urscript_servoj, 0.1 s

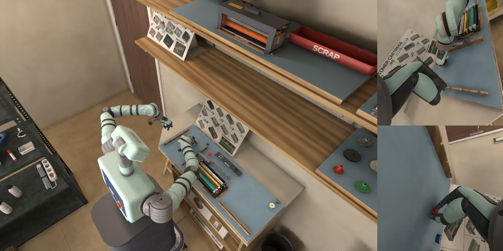R joints 79 -2 -72 50 41 -58 30, 595 155 31, 49 -29 -82, 50 87 0, 4, tips 13 26 104, 13 49 105, 5 37 57. L joints 38 85 -31 114 110 -61 6, 466 301 150, 1 -1 -100, -71 71 -1, 0, tips 18 -37 68, 15 -39 104, 5 -36 63. Torso joints 247. Base. Camera -89 -680 1418, 40 54 -74, 78 -63 -3
servoj([1.3748, -0.0269, -1.2623, 0.8711, 0.7155, -1.0073, 0.5169]) # right
rq_move(242) # right
set_thumb([0.013, 0.026, 0.104]) # right
set_index([0.013, 0.049, 0.105]) # right
set_middle([0.005, 0.037, 0.057]) # right
servoj([0.6599, 1.4806, -0.5348, 1.9813, 1.9168, -1.0715, 0.1072]) # left
rq_move(255) # left
set_thumb([0.018, -0.037, 0.068]) # left
set_index([0.015, -0.039, 0.104]) # left
set_middle([0.005, -0.036, 0.063]) # left
set_torso([0.247])
set_base([0.000, 0.000, 0.0000])

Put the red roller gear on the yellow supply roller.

servoj([1.3788, -0.0193, -1.2552, 0.8902, 0.7235, -1.0257, 0.5202]) # right
rq_move(255) # right
set_thumb([0.014, 0.033, 0.102]) # right
set_index([0.014, 0.043, 0.103]) # right
set_middle([0.005, 0.037, 0.055]) # right
set_index([0.015, -0.040, 0.105]) # left
set_base([0.000, 0.000, -0.0001])
